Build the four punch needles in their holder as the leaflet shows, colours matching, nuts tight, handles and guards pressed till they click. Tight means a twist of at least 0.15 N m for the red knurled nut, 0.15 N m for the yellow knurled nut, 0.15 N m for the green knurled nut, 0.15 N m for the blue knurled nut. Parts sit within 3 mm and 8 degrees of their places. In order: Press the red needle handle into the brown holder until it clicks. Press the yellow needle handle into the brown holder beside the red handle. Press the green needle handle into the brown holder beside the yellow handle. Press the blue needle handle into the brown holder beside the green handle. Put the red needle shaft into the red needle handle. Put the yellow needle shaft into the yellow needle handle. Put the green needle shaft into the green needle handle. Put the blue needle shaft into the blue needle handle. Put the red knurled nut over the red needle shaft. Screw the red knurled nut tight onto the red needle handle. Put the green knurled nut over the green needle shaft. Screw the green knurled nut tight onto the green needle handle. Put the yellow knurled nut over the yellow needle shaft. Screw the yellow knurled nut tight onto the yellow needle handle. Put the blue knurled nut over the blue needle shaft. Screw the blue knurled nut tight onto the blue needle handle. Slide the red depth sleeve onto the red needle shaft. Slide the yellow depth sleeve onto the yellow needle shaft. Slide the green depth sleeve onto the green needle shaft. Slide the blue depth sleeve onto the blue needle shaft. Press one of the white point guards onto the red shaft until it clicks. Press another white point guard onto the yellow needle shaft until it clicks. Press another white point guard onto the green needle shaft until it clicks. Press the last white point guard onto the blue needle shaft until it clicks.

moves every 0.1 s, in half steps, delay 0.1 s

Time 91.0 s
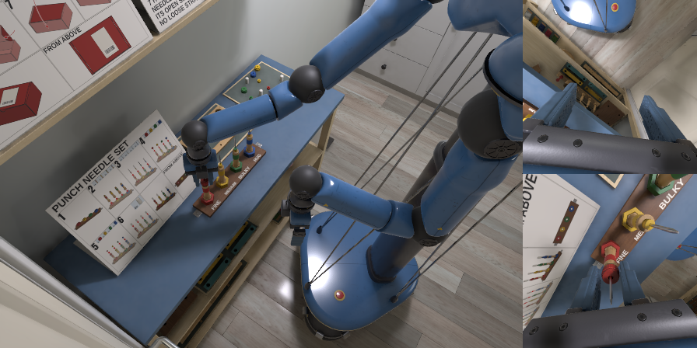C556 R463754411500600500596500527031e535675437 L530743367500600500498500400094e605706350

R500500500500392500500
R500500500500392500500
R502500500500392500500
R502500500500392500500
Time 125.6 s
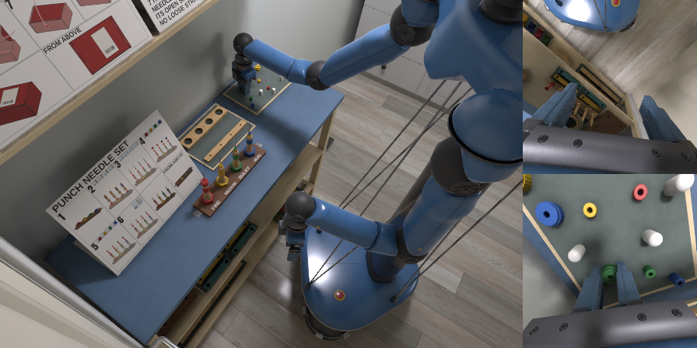C556 R492783539500600500562500421023e556718492 L530772367500600500498500400094e605735350

R500486500e500486500 L500486500e500486500
R500472500e500470500 L500472500e502470500
R500458500e500460500 L500460500e500460500
R500448498e500460500 L502450500e498460500
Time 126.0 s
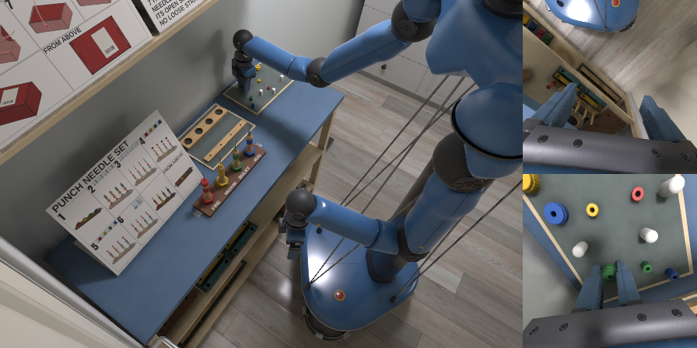C556 R492778539500600500562500421023e556715492 L530767367500600500498500400094e605732350

R500450498e500460500 L502450500e498460500
R502456498e500460500 L500456500e498460500
R500460500e500460500 L500460500e500460500
R500464500e500460502 L500462500e500460500
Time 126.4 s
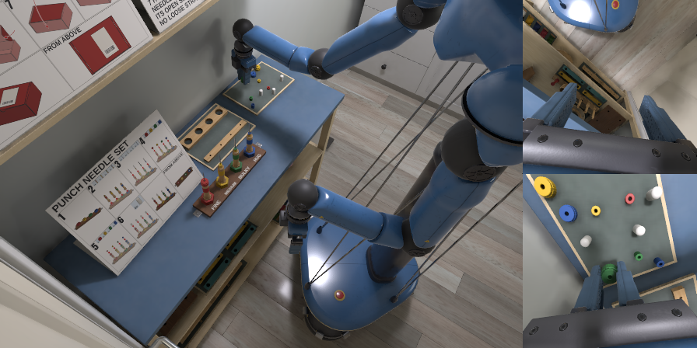C556 R492767539500600500562500421023e556706492 L530757367500600500498500400094e604723350

R500462500e500460500 L500460498e500460500
R500460500e500460500 L500460498e500460500
R500458500e500460500 L500460500e500460500
R500460500e500460500 L500462500e500460500
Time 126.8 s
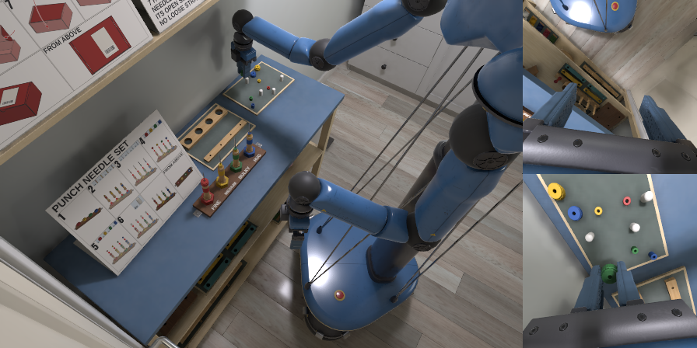C556 R492759539500600500562500421023e556697492 L530748367500600500498500400094e604714351

R500470500e500460502 L500472500e504460499
R500486500e500472502 L500486500e504472499
R502496500
L502498500
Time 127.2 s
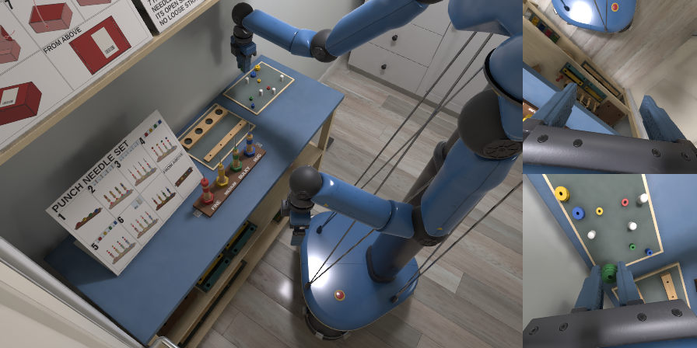C556 R492754539500600500562500421023e556688492 L530743367500600500498500400094e605706350

hold
L500498500
hold
R500494486500494500500
R501488466500484500500
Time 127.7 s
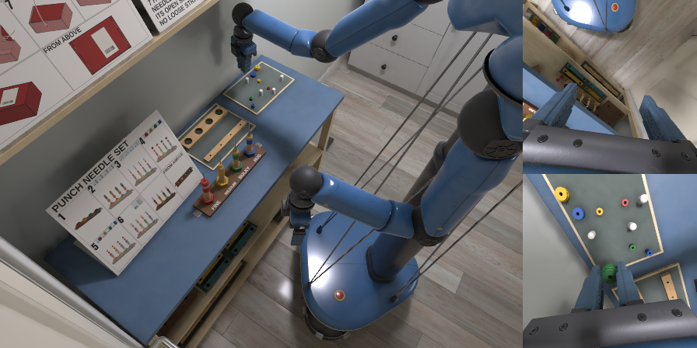C556 R492754539500600500562500421023e556689492 L530743367500600500498500400094e605706350

R502482446500474500500
R499476433500468500500
R499476425500464500500
R499478425498464500500
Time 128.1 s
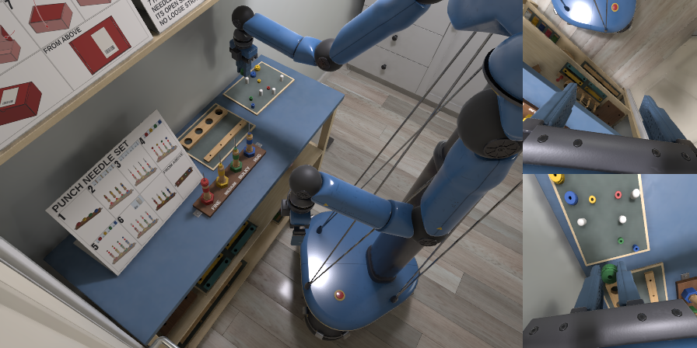C556 R492750528500600500575500434023e560693485 L530743367500600500498500400094e605706350

R499478425498464500500
R499478425498464500500
R499480425500464500500
R499480425500464500500
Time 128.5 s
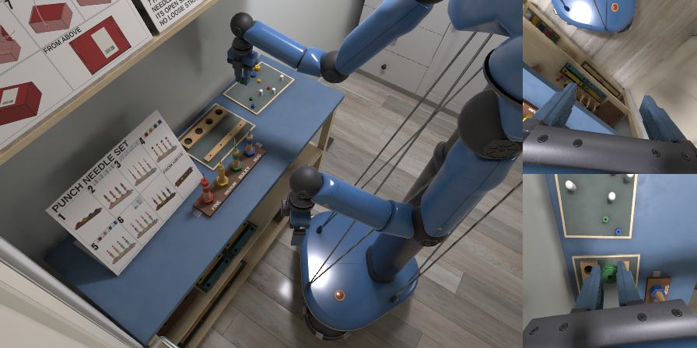C556 R492745511500600500590500457023e563697477 L530743367500600500498500400094e605706350

R497480423498464498500
R495480423498466500500
R497480425500466500500
R497480425500464500500
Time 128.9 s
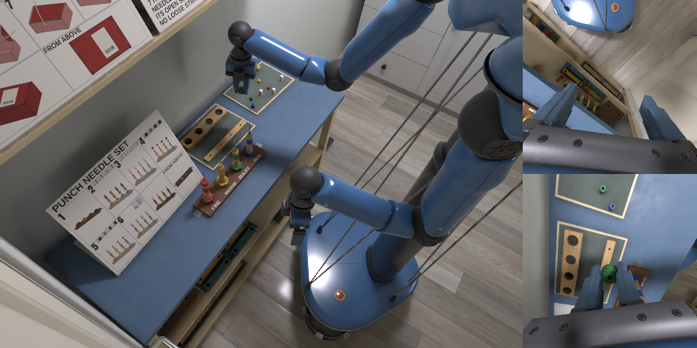C556 R491740494500600500599500484023e565699471 L530743367500600500498500400094e605706350

R495480424498464500500
R495482424498464500500
R495486424500464500500
R495488423500464500500
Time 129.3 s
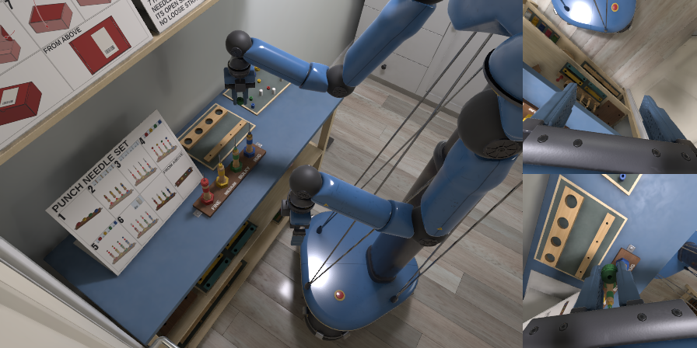C556 R490736477500600500599500512023e566700465 L530743367500600500498500400094e605706350

R495494423498464500500
R493500422498464500500
R493504422500464500500
R493508422500466500500
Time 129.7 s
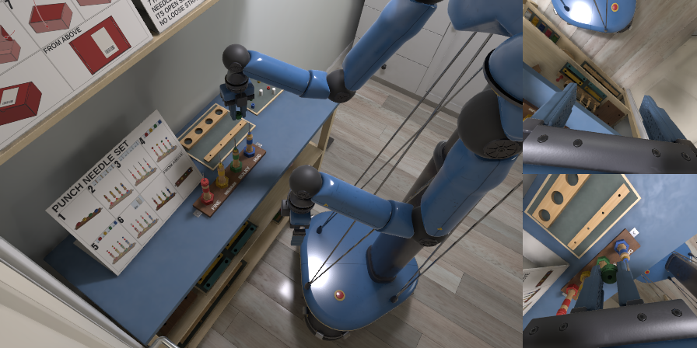C556 R488735460500600500592500539023e565699460 L530743367500600500498500400094e605706350

R493510432498470500500
R495510447498474500500
R497506467500484502500
R498502488
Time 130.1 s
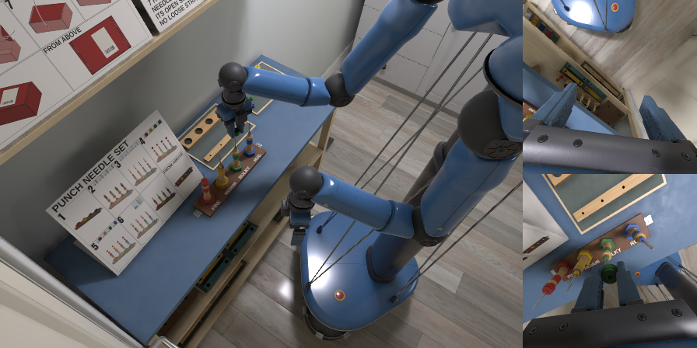C556 R487737445500600500580500560023e563699455 L530743367500600500498500400094e605706350

hold
hold
hold
hold
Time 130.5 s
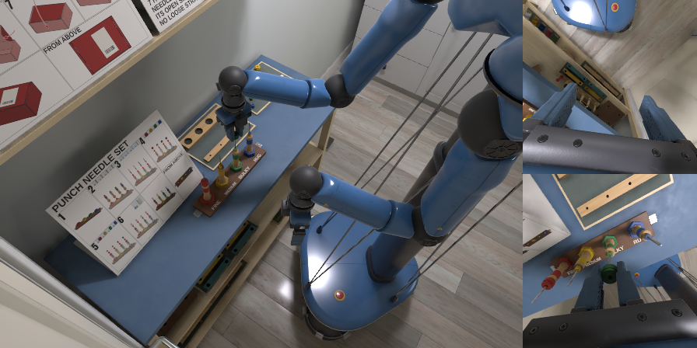C556 R486737443499600500579500562023e563699454 L530743367500600500498500400094e605706350

R500510500
R500522502
R500536502
R502546500
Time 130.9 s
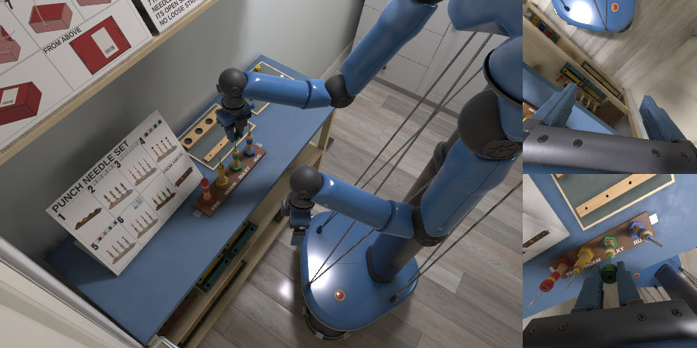C556 R486740443500600500579500562023e563699454 L530743367500600500498500400094e605706350

R502550500
R500548500
R500538500
R500526500
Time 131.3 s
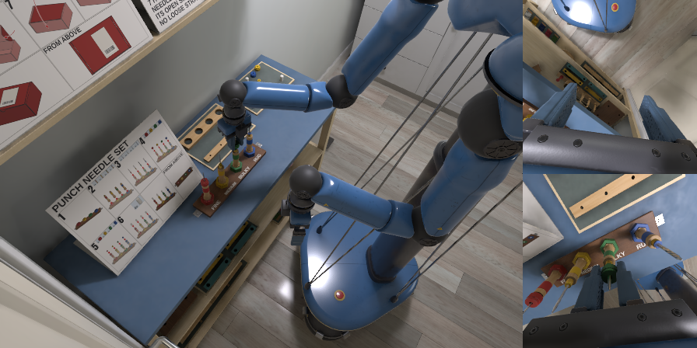C556 R486751443500600500579500562023e565699455 L530743367500600500498500400094e605706350

R500512500
hold
R502502500
hold
R502502500500506500500
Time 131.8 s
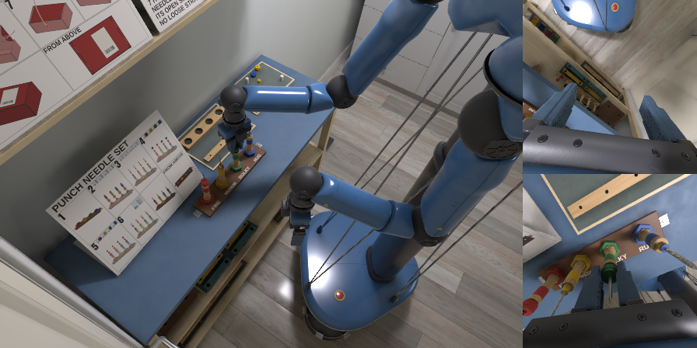C556 R486754443499600500579500562023e565700455 L530743367500600500498500400094e605706350

R500502500500546500500
R500502500498588498500
R502502500498606500500
R502502500500608500500
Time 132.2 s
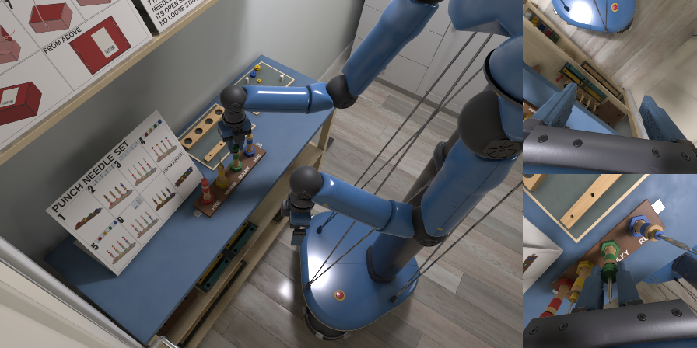C556 R486754443500600500595500531022e565700455 L530743367500600500498500400094e605706350

R500502502500608498500
R502502502500610500500
R502502500500610500500
R500502500498610500500
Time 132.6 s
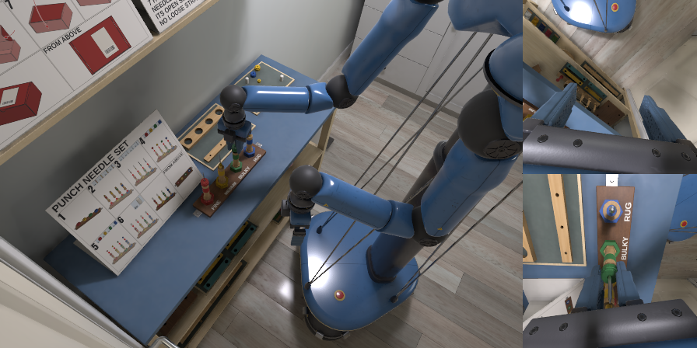C556 R486754443499600500587501451022e566700455 L530743367500600500498500400094e605706350

R502502500498608500500
R502502500500610500500
R502502500500610500500
R500502500498608500500
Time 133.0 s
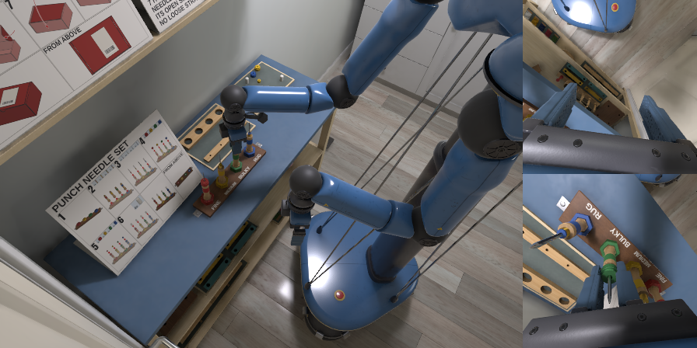C556 R486754443499600500521500402022e566700455 L530743367500600500498500400094e605706350

R500502500498608500500
R500502500500610500500
R500502500500610500500
R500502500498610500500
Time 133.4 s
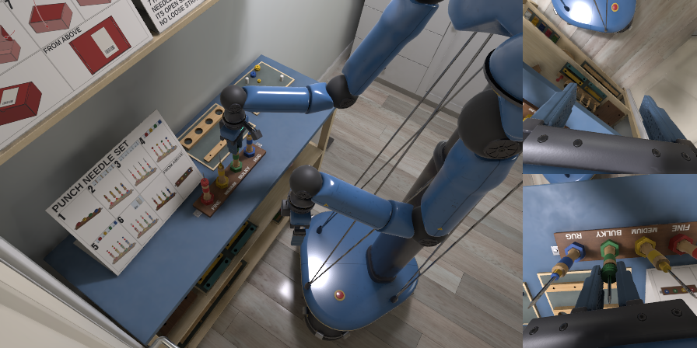C556 R486754443499600500442500418022e565700455 L530743367500600500498500400094e605706350

R500502500498610500500
R500502500500610500500
R500502500500608500500
R500502500498608500500
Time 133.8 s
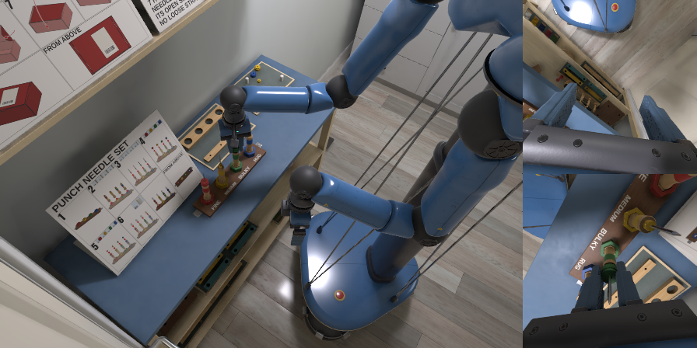C556 R486754443500600500401500489022e565699455 L530743367500600500498500400094e605706350

R500502500498610500500
R500502500500610500500
R500502500500610500500
R500502500500602500500
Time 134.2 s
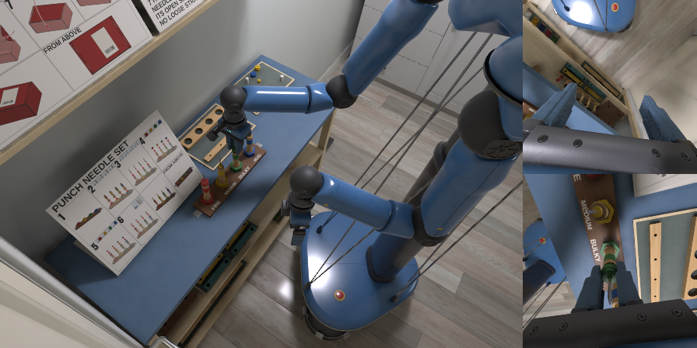C556 R486754443500600500425500566022e565699455 L530743367500600500498500400094e605706350

R500502500500562500500
R500502500500522500500
hold
hold
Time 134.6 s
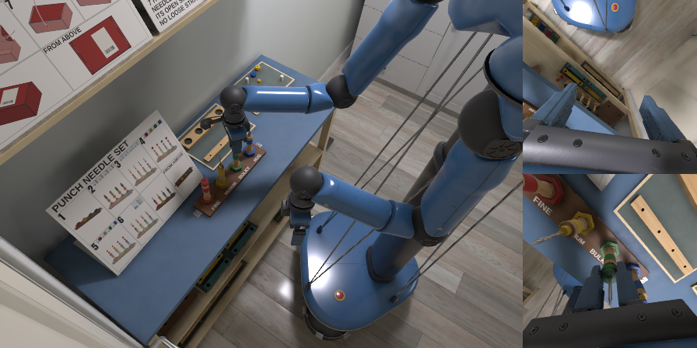C556 R486755443500600500465500594022e565699455 L530743367500600500498500400094e605706350

R500502500500500500510
R500502500500500500508
hold
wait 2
R500498500
